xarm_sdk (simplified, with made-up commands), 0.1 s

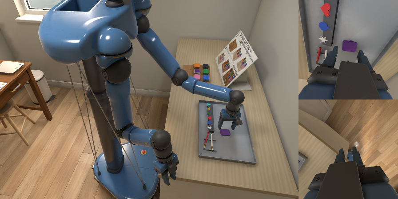R 332 -428 960, 22 -18 -96, -64 -77 0, 28. L 617 -28 898, 0 0 -100, 99 11 0, 64. Base. Camera 335 -897 1840, -14 73 -67, 99 17 -1
right.set_servo_cartesian([331.6, -427.9, 960.1, 179.9, -16.5, -40.0])
right.set_gripper_position(251)
left.set_servo_cartesian([616.8, -27.8, 897.9, -179.8, -0.3, 96.4])
left.set_gripper_position(582)
base.move(0.0, 0.0, 0.0)

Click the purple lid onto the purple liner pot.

right.set_servo_cartesian([331.6, -427.3, 960.3, 180.0, -16.5, -40.0])
left.set_servo_cartesian([618.3, -29.5, 889.6, -180.0, 0.1, 96.8])
base.move(0.0, 0.1, 0.0)
